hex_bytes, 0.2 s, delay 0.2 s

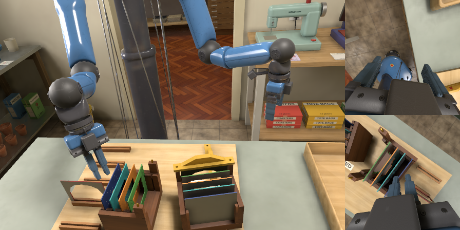R -243 490 478, 21 93 -30, -80 -1 -60, 14. L 313 553 785, 0 100 0, -55 0 -83, 94. Base. Camera 675, -6 57 82, 99 11 0

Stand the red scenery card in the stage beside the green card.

71D8607F38A67B3653D8A800800800800800800000800800800
